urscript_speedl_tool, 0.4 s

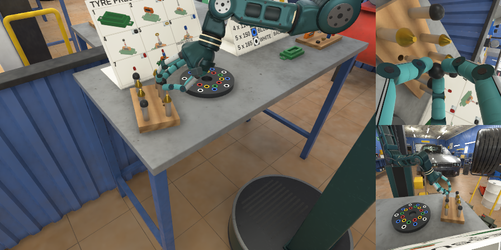R -73 350 591, -81 59 1, -47 -66 58, 17, tips 0 -18 153, 12 7 152, -17 10 153. Base. Camera 464, -1 66 75, 100 1 0

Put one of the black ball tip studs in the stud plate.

speedl(in_tool([-0.038, 0.030, -0.032, -0.04, -0.08, 0.06]), a=5)
rq_move(250)
set_thumb([0.000, 0.000, 0.000])
set_index([0.000, 0.000, 0.000])
set_middle([0.000, 0.000, 0.000])
set_base([0.000, 0.000, 0.000])
